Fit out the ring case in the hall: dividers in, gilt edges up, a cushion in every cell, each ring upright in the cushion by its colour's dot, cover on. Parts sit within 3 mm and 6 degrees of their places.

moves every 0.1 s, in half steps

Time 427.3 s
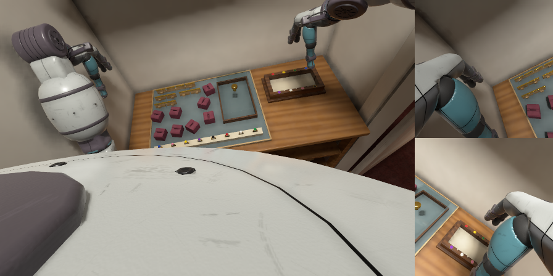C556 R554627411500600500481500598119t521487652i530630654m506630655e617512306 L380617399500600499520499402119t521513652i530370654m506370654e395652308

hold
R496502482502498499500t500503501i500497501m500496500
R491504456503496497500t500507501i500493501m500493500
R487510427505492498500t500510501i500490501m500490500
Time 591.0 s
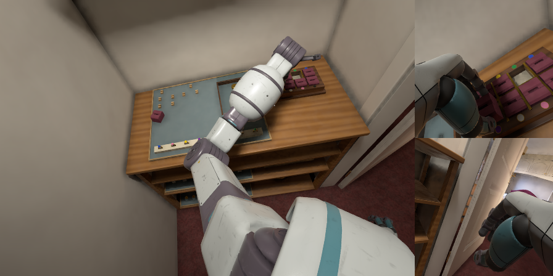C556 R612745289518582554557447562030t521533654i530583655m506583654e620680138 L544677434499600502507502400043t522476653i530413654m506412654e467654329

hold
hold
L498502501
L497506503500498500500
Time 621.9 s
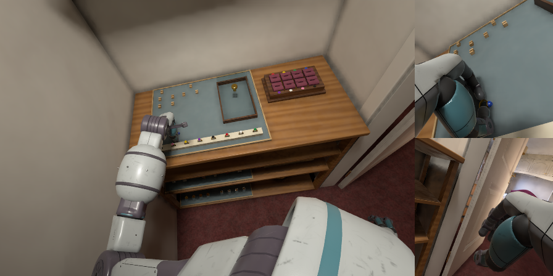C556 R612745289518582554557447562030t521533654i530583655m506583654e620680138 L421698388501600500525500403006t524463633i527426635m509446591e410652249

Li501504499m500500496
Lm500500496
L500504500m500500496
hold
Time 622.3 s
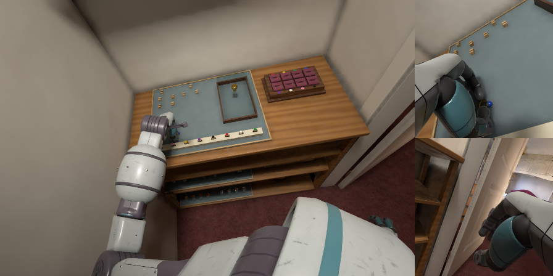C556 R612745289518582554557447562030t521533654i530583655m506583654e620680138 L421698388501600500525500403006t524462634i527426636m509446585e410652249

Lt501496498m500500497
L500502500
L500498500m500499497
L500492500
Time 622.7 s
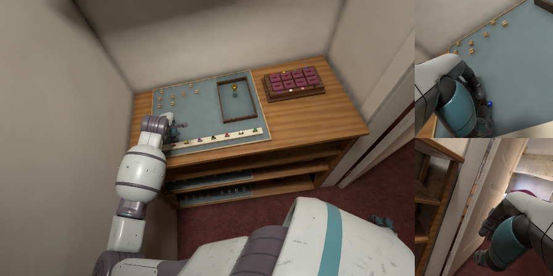C556 R612745289518582554557447562030t521533654i530583655m506583654e620680138 L421698388501600500525500403006t524462633i527426636m509446582e410652249

L500486500
L500482500
L500480500
L500480500
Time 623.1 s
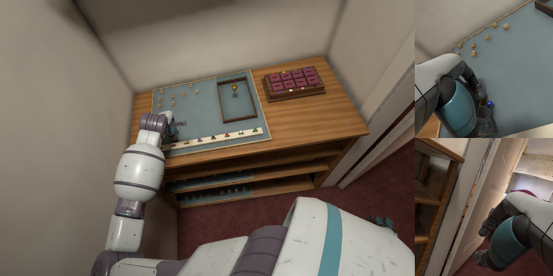C556 R612745289518582554557447562030t521533654i530583655m506583654e620680138 L421695388501600500525500403006t524462633i527426636m509445581e410651249

hold
hold
hold
L521486504500512500500
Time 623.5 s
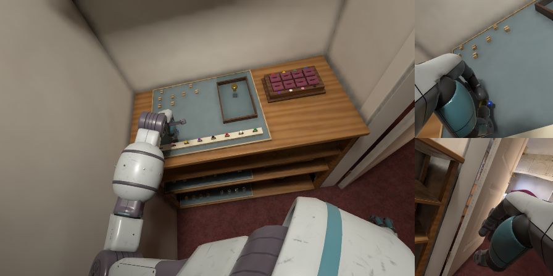C556 R612745289518582554557447562030t521533654i530583655m506583654e620680138 L421693388501600500525500403006t524462633i527426636m509445581e409651250

L546470506500522500500
L565458508500530500500
L573456507500534500500
L578450509500536500500
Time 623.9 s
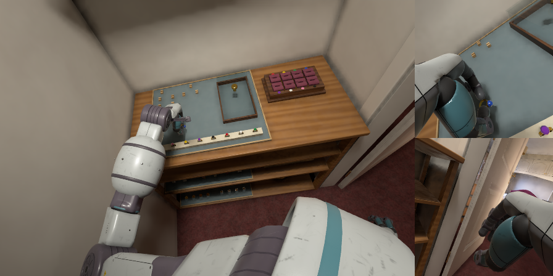C556 R612745289518582554557447562030t521533654i530583655m506583654e620680138 L434686390500600500505500400006t525462633i527426636m509445581e406646253

L580452508499538498500
L580454508499538498500
L581458510499538498500
L583464509499536498500
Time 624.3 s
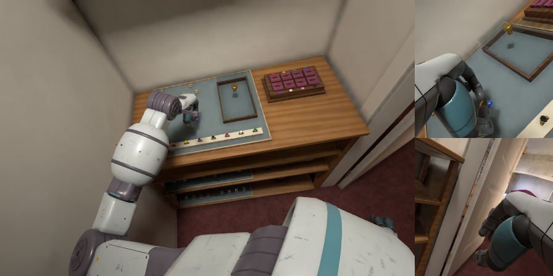C556 R612745289518582554557447562030t521533654i530583655m506583654e620680138 L451676391500600500478500402006t525462633i527426636m509445581e402639262

L585472510499536498500
L588484511499538498500
L590490510499538498500
L593496511499536498500
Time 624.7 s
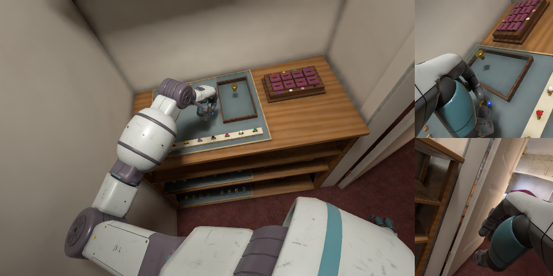C556 R612745289518582554557447562030t521533654i530583655m506583654e620680138 L469672393499600500453499412006t525462633i527426636m509445581e401633273

L593498511499536498500
L593500511501538497500e504460568
L593500511501538497500
L593500511501536497500
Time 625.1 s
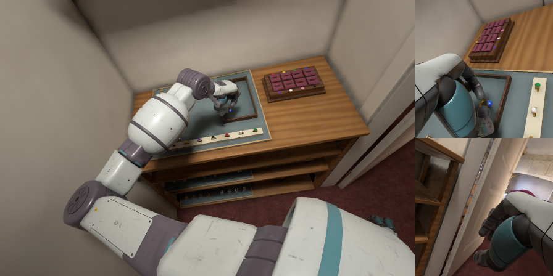C556 R612745289518582554557446562030t521533654i530583655m506583654e620680138 L489672395499600500431499428006t525462633i527426636m509445581e402624288

L593500511499536498500
L581498510499532498500e519458572
L568498509501526497500e516460561
L560500506501524497500
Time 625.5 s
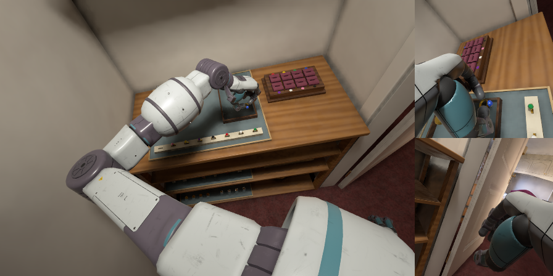C556 R612745289518582554557447562030t521533654i530583655m506583654e620680138 L506672397499600500416499446006t525462633i527426636m509445581e406614304

L558500507499524498500e534520542
L561498508501524497500e551566532
L563504509499526498500e563592524
L572510510499530498500e575584537
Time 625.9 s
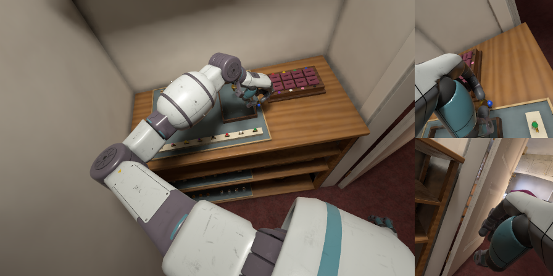C556 R611745289518582554557447562030t521533654i530583655m506583654e620680138 L518672399500600499407499462006t525462633i527426636m509445581e416625311

L582514512499534498500e580564547
L585526508500536500500e583552548
L583534509502536499500
L578542509502536499500
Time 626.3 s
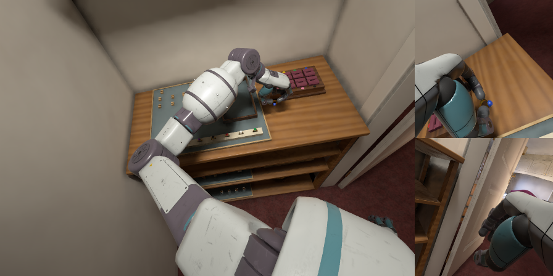C556 R612745289518582554557447562030t521533654i530583655m506583654e620680138 L536677401500600499401500487006t525462633i527426636m509445581e433637321

L576550508500536500500
L576554508500536500500t501497499i501505497
L577554510501536502500
L574554509503536501500
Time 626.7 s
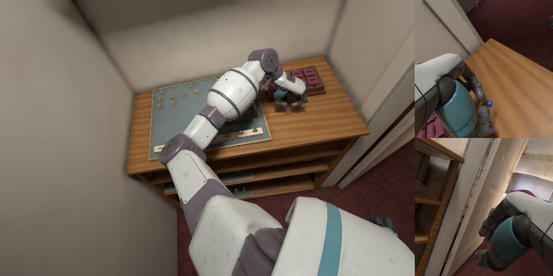C556 R612745289518582554557447562030t521533654i530583655m506583654e620680138 L552689402500600499401500515006t525463634i527426635m509445581e452645329

L571550508502534499500
L553546505500524500500
L533536505
L514520502
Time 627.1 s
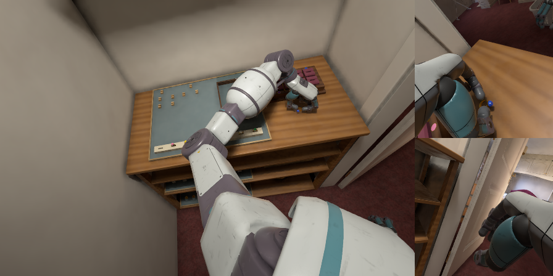C556 R612745289518582554557447562030t521533654i530583655m506583654e620680138 L564698404500600499405500532006t525463634i527427635m509445581e467648334

L504506498502500499500
hold
hold
L500502500
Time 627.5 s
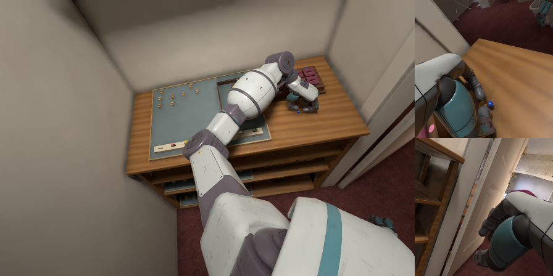C556 R612745289518582554557447562030t521533654i530583655m506583654e620680138 L564699404500600500405500532006t525463634i527427635m509445581e467649333

L500506500
L500510500
L500510500500502500500
L500508500
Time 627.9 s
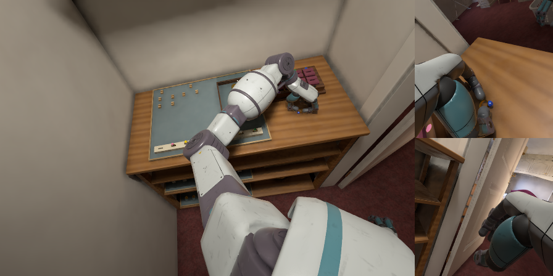C556 R612745289518582554557447562030t521533654i530583655m506583654e620680138 L564701404500600500405500532006t525463634i527427635m509445581e468649333

L500506500
L500500500
hold
hold
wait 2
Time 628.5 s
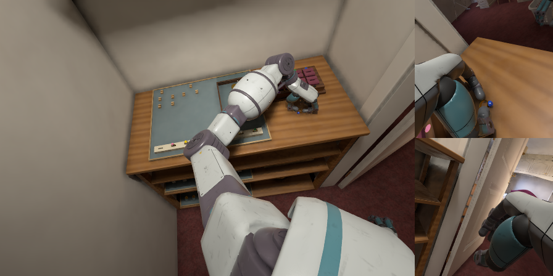C556 R612745289518582554557447562030t521533654i530583655m506583654e620680138 L564701404500600500406500533007t525463634i527427635m509445581e468649333

hold
Li500504499
Lt500498499i500502499
Lt500501500i501500500
Li500499500
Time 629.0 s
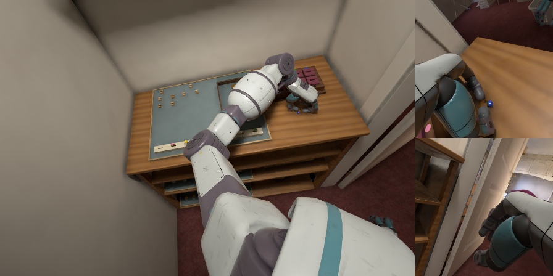C556 R612745289518582554557447562030t521533654i530583655m506583654e620680138 L564701404500600500406500533007t525463634i527427635m509445581e468649333

Lt500501500
Lt500502500i499496500m500500502
Lt500505500i499492500m500501507
Lt500506500i499491500m500500507
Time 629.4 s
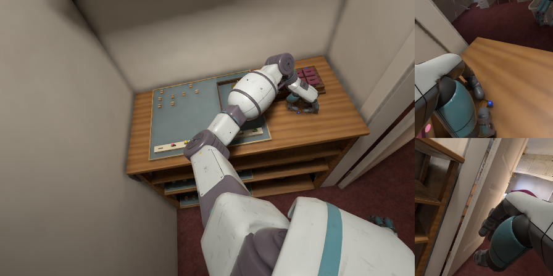C556 R612745289518582554557447562030t521533654i530583655m506583654e620680138 L564701404500600500406500533011t525466634i527422635m509446584e468649333

L500498500t499503500m500500507
L500488500t499500500i499497500m500500505
L500476500m500500504
L500462500
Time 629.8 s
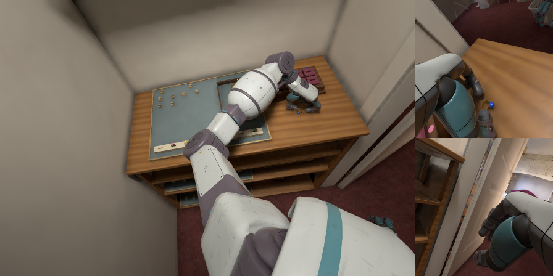C556 R612745289518582554557447562030t521533654i530583655m506583654e620680138 L564698404500600500406500533017t524468634i525416635m509446591e468649334

L500456500
L500468500
L500488500
L500500500498500501500m500500501
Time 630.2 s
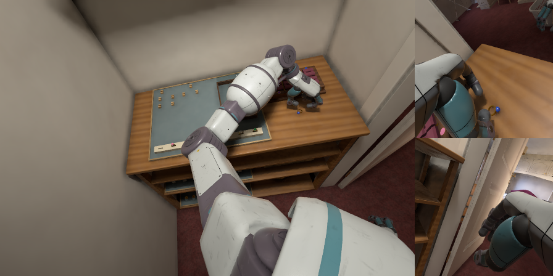C556 R612745289518582554557447562030t521533654i530583655m506583654e620680138 L564692404500600500405500533017t524468634i525416635m509446592e467647335

hold
L500500500500498500500t500498500i500502500
L500498500498484495500t500499500i500501500
L497496499493472490500t500497499i500503499m500500498
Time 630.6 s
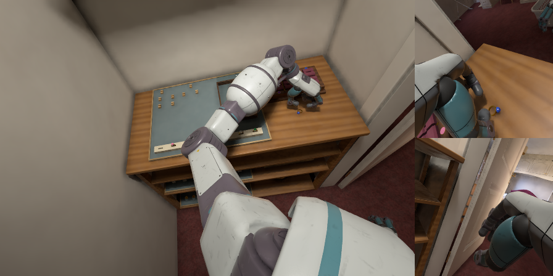C556 R612745289518582554557447562030t521533654i530583655m506583654e620680138 L564692404501600499404501528015t524467634i526417635m509446593e466647334

L496496500492466488500t500499500i500502500m499500500
L494498501494464487500t500501500i500501500
L496498500494464487500t500499499i500502499m500500499
L495500498492464488500t500499500i500501500m501500500
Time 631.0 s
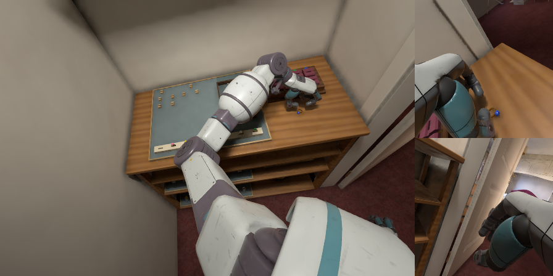C556 R612745289518582554557447562030t521533654i530583655m506583654e620680138 L564691404510599495401511503014t524466633i526419635m508446592e459651328

L496498495493464485500t500500499
L494500496493464485500t500498500i500502500m500500499
L492500497494464487500t500499500i500500501m500500501
L492500497494464487500i500501500m500500501
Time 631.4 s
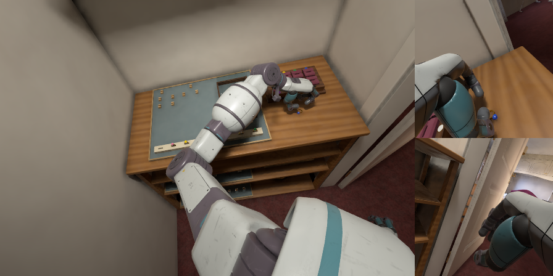C556 R612745289518582554557447562030t521533654i530583655m506583654e620680138 L563691403521598494405519475011t524465633i526421635m509446592e452655320

L493500494494464487500t500499500i500499500
L492500492492464488500
L492500492492464488500
L492502492494464487500
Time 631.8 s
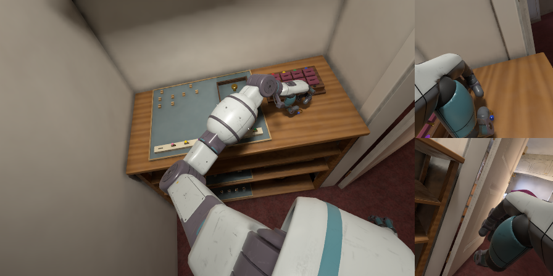C556 R612745289518582554557447562030t521533654i530583655m506583654e620680138 L562691402531595496417525450011t524464633i526420635m509446593e447659311

L493502494494464487500
L493502494494464487500
L495502494494464487500
L497504493494464487500
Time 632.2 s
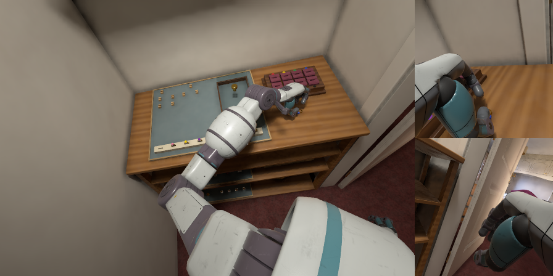C556 R612745289518582554557447562030t521533654i530583655m506583654e620680138 L561691401540591501436529429011t524464633i526420635m509446593e445665301

L498502495492464488500
L496504495493464490500
L496504495495464489500
L498506495495464489500
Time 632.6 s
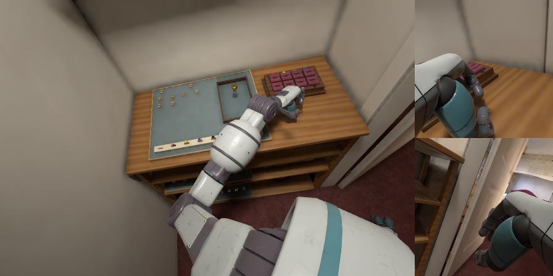C556 R612745289518582554557447562030t521533654i530583655m506583654e620680138 L560691400548588508460530414011t524464633i526420635m509446593e451675288

L498504496493464490500
L500504496493462490500
L500506496492462488500
L499506494492464488500
